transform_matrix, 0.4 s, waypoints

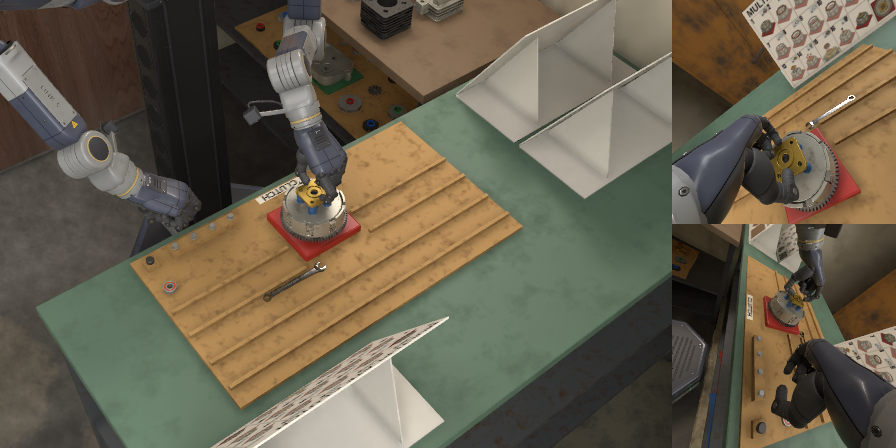R 347 -282 102, 1 3 -100, 50 86 3, 8, tips 18 30 106, 18 64 108, 6 44 75, -10 40 66, -22 39 60. L 444 -30 105, 3 -7 -100, -100 0 -3, 24, tips 16 -20 106, 16 -74 108, 6 -44 74, -10 -41 66, -21 -40 59. Base. Camera 1306 -699 1303, -49 42 -76, 61 79 3
right matrix: -0.865 0.501 0.014 0.347 0.501 0.865 0.032 -0.282 0.004 0.034 -0.999 0.102; gripper: 0.008; thumb: 0.018 0.030 0.106; index: 0.018 0.064 0.108; middle: 0.006 0.044 0.075; ring: -0.010 0.040 0.066; little: -0.022 0.039 0.060
left matrix: -0.004 -1.000 0.029 0.444 -0.998 0.002 -0.065 -0.030 0.065 -0.029 -0.997 0.105; gripper: 0.024; thumb: 0.016 -0.020 0.106; index: 0.016 -0.074 0.108; middle: 0.006 -0.044 0.074; ring: -0.010 -0.041 0.066; little: -0.021 -0.040 0.059
base: 0.000 0.000 0.000

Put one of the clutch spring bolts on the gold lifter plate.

right matrix: -0.864 0.504 0.014 0.346 0.504 0.863 0.035 -0.282 0.006 0.037 -0.999 0.102; thumb: 0.018 0.029 0.106; index: 0.018 0.063 0.108; middle: 0.006 0.043 0.075; ring: -0.010 0.041 0.065; little: -0.021 0.039 0.060
left matrix: -0.013 -0.999 0.029 0.443 -0.998 0.011 -0.066 -0.022 0.066 -0.030 -0.997 0.131; little: -0.021 -0.039 0.060
